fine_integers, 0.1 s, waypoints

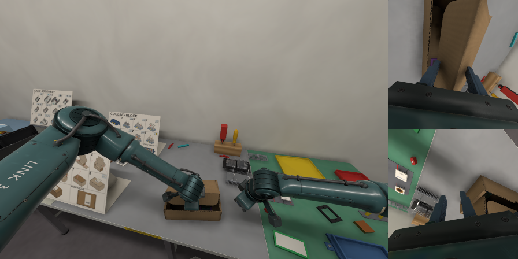R 424 -192 141, 34 0 -94, -55 81 -19, 30. L 454 8 131, 48 -1 -88, 88 -2 48, 57. Base. Camera 119 1 642, 86 1 -50, 1 -100 0
42355,-19165,14149,-8593,26723,-1452,3008,45352,843,13090,19582,19135,4883,5701,0,0,0

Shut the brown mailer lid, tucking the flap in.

42448,-19139,14150,-8524,26700,-1440,3009,44593,890,11121,19342,18890,5248,5486,11,-10,-5
